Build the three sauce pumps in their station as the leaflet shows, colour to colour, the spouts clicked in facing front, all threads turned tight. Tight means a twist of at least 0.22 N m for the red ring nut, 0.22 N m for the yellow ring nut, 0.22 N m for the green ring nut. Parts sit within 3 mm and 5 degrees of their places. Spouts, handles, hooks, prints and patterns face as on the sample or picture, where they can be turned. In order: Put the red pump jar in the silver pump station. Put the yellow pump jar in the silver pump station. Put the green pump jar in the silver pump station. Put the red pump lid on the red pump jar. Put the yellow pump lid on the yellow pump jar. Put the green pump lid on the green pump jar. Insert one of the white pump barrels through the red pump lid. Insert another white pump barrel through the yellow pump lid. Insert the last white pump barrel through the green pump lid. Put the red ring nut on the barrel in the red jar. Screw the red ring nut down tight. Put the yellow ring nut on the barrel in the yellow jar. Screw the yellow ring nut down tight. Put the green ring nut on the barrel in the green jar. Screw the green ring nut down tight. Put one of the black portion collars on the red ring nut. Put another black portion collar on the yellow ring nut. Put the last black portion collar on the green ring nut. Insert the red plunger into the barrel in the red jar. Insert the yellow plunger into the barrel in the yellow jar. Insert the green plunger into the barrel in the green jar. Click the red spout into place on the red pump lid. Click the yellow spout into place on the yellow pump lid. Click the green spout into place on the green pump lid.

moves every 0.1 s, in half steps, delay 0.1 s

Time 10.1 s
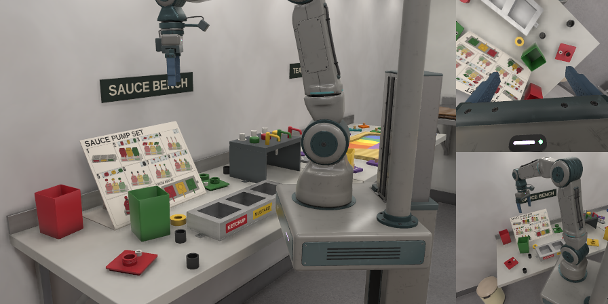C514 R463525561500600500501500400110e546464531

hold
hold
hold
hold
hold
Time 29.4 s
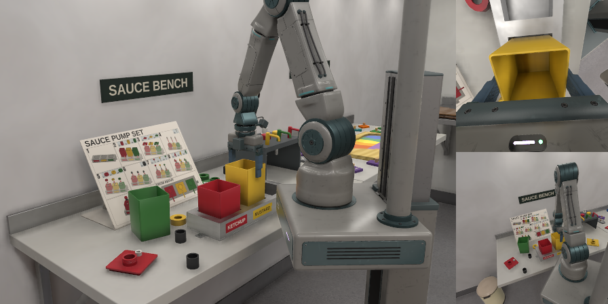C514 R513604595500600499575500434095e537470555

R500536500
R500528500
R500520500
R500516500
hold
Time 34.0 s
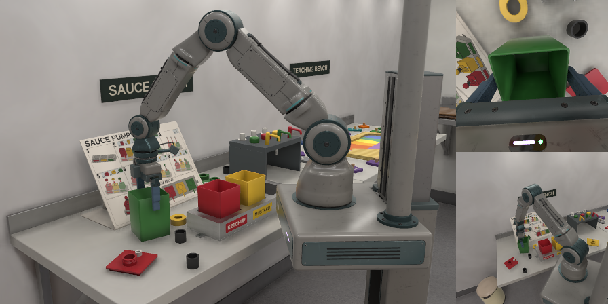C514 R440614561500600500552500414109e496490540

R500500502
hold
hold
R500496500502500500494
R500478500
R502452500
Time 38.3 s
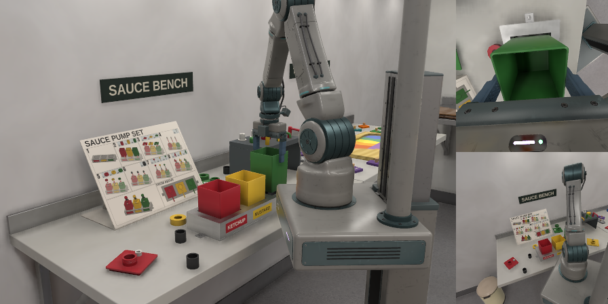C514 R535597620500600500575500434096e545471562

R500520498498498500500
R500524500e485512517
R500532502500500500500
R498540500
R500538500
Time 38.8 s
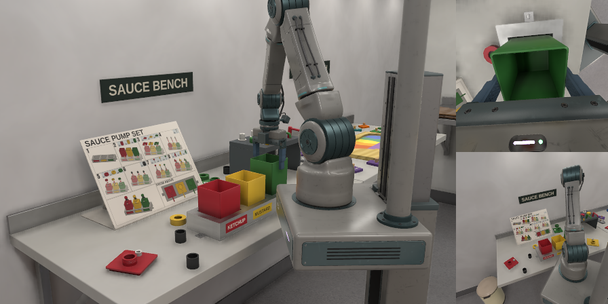C514 R535604619500600500575500434096e542474566

R500528500
R500518500
R500514498
R500508500
R500502500
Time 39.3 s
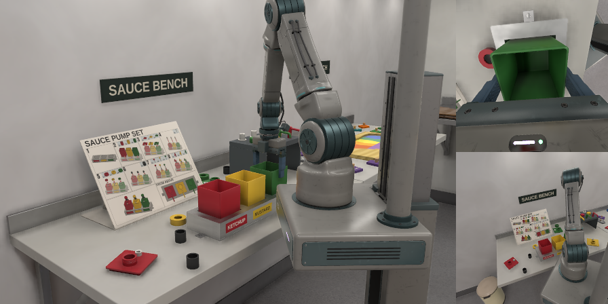C514 R535610619500600500575500434096e540477572

hold
hold
R500500500500500500514
hold
hold
hold
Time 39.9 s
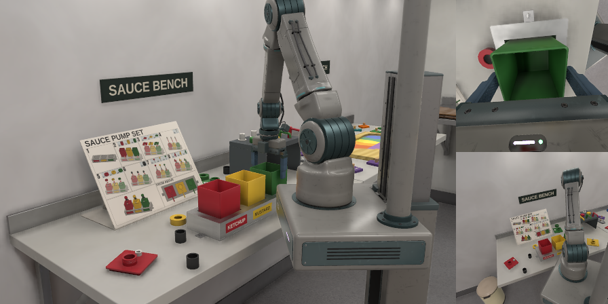C514 R535611619500600500575500434110e540477572

R500494500
R500482500
R500464500
R500448500
R487444481500498500460
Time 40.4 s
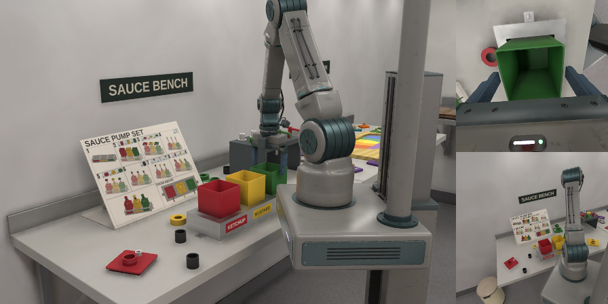C514 R535604620500600500575500434110e542474567

R466454447500498500460
R446470418500496500460
R437486407500496500489
R435494407498496500500
R433498407498496500500
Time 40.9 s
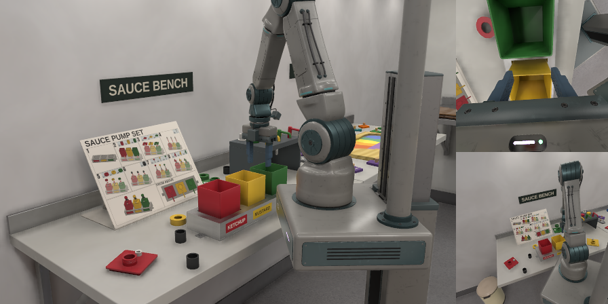C514 R524597603500600500577500436062e543468554

R433500405500496500500
R433500407500496500500
R431500409
R428500410498496500500
R428500410
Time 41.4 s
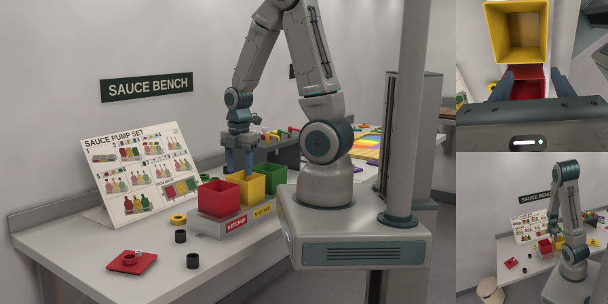C514 R506597579500600500579500438062e541466542

R426498410500496502500
R426498412500496502500
R424500414500496500500
R422500418498496500500
R420500418498496500500
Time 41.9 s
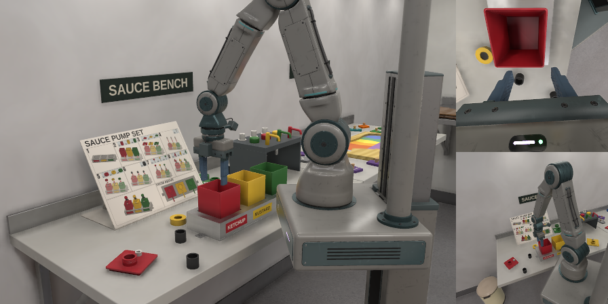C514 R485597554500600500581500442062e534467535

R418498420498496502500
R416500420500496502500
R415500423500496500500
R413500425500496500500
R411498425500496502500e446524468
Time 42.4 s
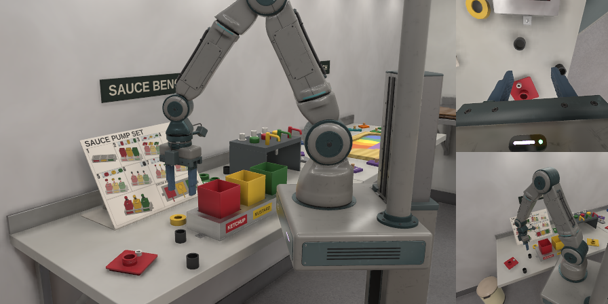C514 R463596533501600500583500444062e521471529

R411498425500496502500e446528466
R413508427500496500500e442534468
R417522430498496500500e434542469
R426546438e430550471
R440572449500498502500e428558475
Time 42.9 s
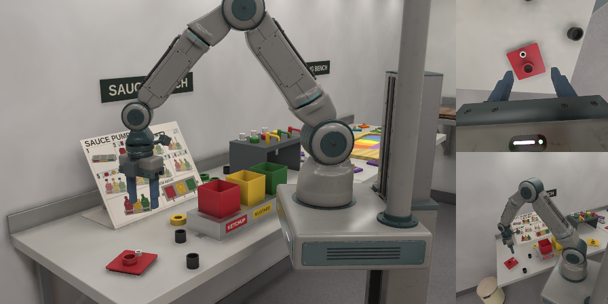C514 R443599516501600500585499447062e509478522

R458590467e431562481
R477592482e441556486
R490578493
R496560498
R498536500
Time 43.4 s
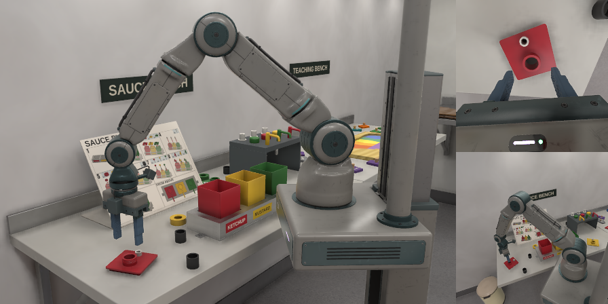C514 R435620509500600500585500448062e492493516

R500516502
R502502502
hold
hold
R502520500
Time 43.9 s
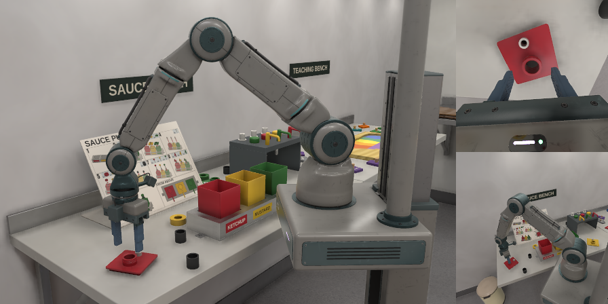C514 R435624509500600500585500448062e490496516

R502542502
R500550502
R500540500
R500522500
R502510500500498500500
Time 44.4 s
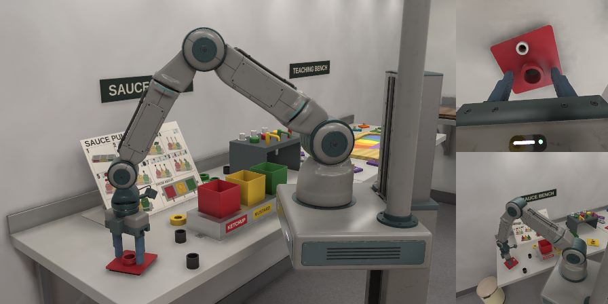C514 R436633510500600500585500448062e485502516

hold
R500500500500500500470
R500498500
hold
hold
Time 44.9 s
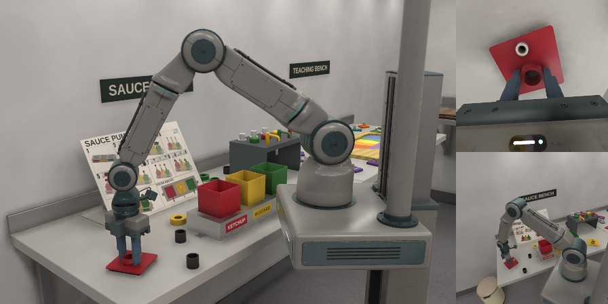C514 R436634510500600500585500448036e485502516

R500496500
R506478502500504500494
R515458509500508500500
R535434521500520500500
R552422532500530500500
R561420537500536500500
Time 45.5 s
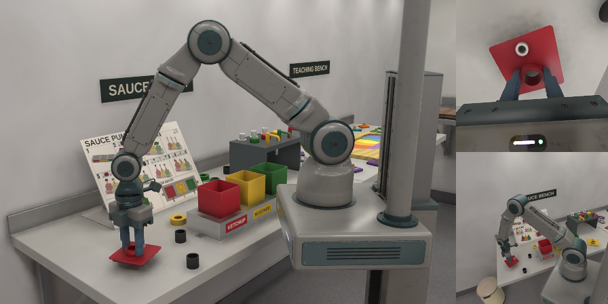C514 R440624512500600500580500440036e494491518

R565426537500538498500
R563430539500538498500
R561434537500538498500
R561438537500538500500
R559442537500538500500
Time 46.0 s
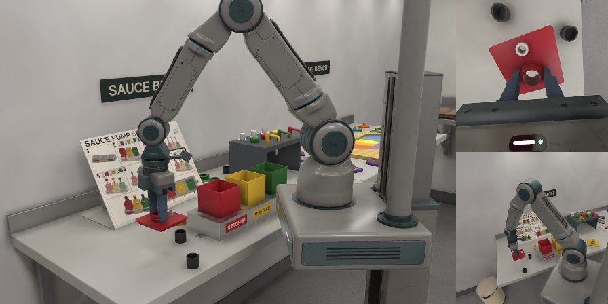C514 R455607521500600500558500419036e509478520

R555444536500538498500
R553448536500540498500
R551452536500540498500
R549454538502538500500
R543458537502538500500
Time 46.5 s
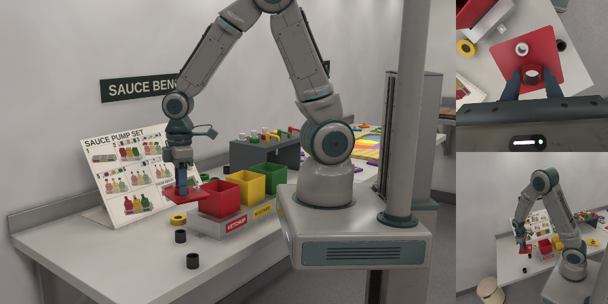C514 R469593531500600500526500403036e528468523

R541464537500538498500
R537470537500538498500
R533474539500538500500
R531478538500538500500
R527482540500538500500
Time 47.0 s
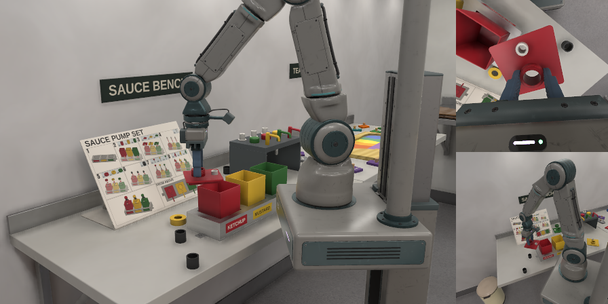C514 R480584541500600500492500400036e542464526

R523490544500538500500
R521494544500538500500
R519502546500540500500
R517508547500540500500
R514516551500538500500
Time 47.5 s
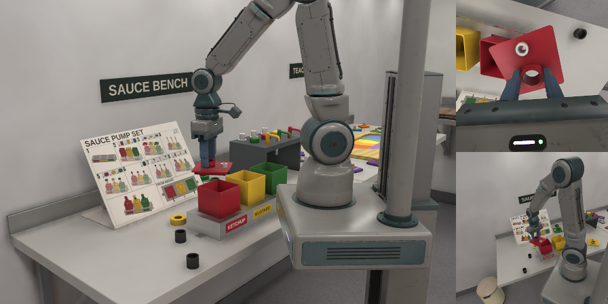C514 R486581552500600500458500409036e547463528

R512522553500538498500
R510528553500538500500
R506534553500538500500
R506536551500534500500
R505536544502530500500
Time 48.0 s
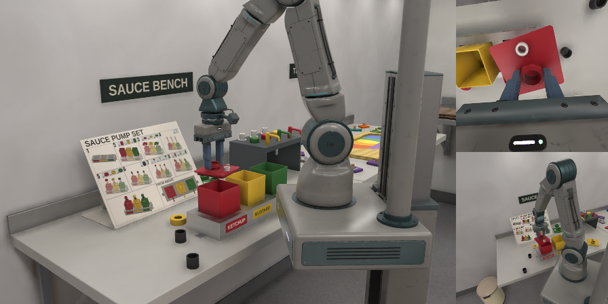C514 R489589566500600500427500431036e536466532

R504534532502522500500
R503530518500514500500
R501518510
hold
R500500500
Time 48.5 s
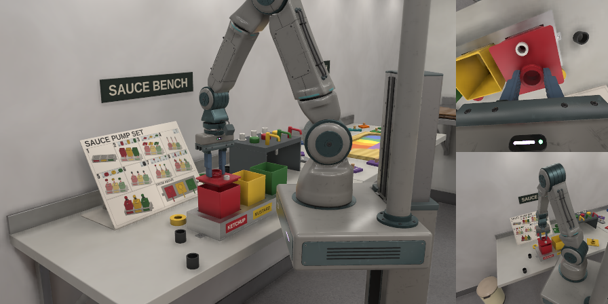C514 R490596573500600500418500442036e529468534

hold
hold
hold
R502504498494500500500e490504501
R502510498488500499500
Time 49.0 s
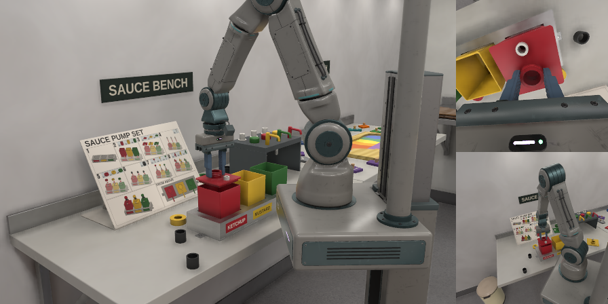C514 R490596573500600500419500442036e529468534

R502514500490500499500
R502512502494500500500
R500508502
R500506504
R500506504502500500500
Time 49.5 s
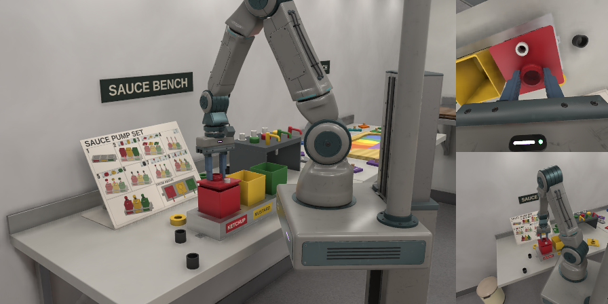C514 R490599573501600493419497442036e525470536

R500508500506500500500
R500510496510500501500
R500510496510502501500
R500506498
R500502500502500500500
